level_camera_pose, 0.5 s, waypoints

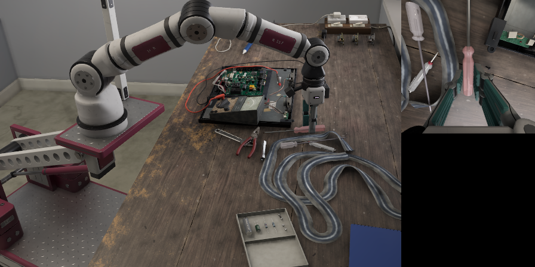R 298 771 1272, 1 100 0, -5 0 100, 20. Camera 795, -3 52 85, 100 7 0
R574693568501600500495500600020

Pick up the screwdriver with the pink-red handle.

R575674568545589504493499600016
